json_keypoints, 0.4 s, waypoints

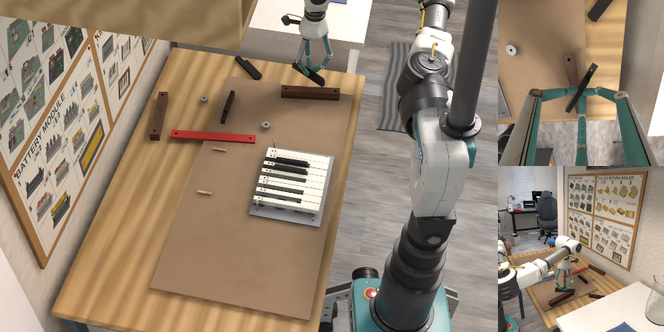R 297 -509 103, 0 -1 -100, -70 -72 0, 6, tips 0 -13 199, 5 6 198, -5 6 198. Base. Camera 420 1043 1513, 3 -64 -77, -100 -3 -1
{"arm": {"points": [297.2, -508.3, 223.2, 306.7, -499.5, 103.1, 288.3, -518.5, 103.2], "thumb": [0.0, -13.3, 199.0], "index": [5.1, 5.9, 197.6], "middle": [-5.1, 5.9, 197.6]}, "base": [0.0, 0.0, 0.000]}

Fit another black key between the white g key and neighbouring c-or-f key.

{"arm": {"points": [333.7, -337.5, 223.2, 338.8, -328.7, 103.2, 329.1, -346.3, 103.2], "thumb": [0.0, -2.0, 195.2], "index": [-2.4, -1.5, 193.8], "middle": [3.2, -1.3, 193.8]}, "base": [0.0, -0.1, 0.000]}
